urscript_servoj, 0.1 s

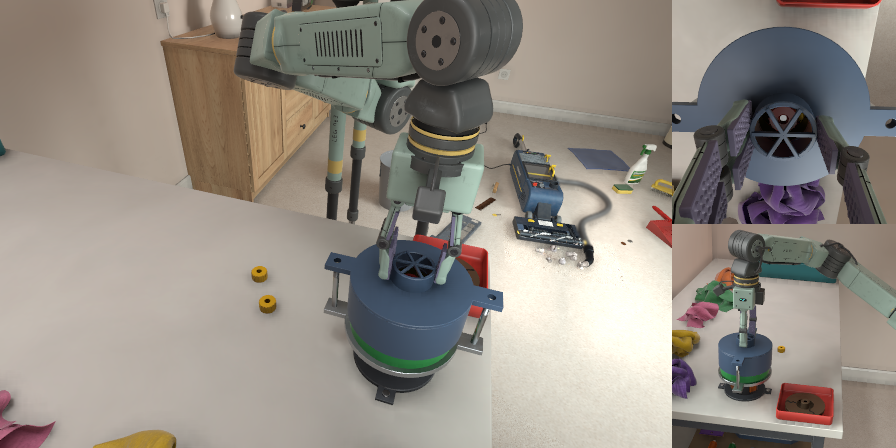R joints 28 115 -80 82 -66 102 56, 736 164 177, 0 0 -100, -4 100 0, 50. Torso joints 515. Base. Camera 1104 176 489, -77 -23 -59, -32 95 4
servoj([0.4812, 2.0131, -1.4035, 1.4256, -1.1470, 1.7825, 0.9842])
rq_move(148)
set_torso([0.515])
set_base([0.000, 0.000, 0.0000])

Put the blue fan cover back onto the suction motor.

servoj([0.4835, 2.0067, -1.4074, 1.4344, -1.1515, 1.7747, 0.9874])
rq_move(168)
set_base([0.000, 0.000, -0.0001])
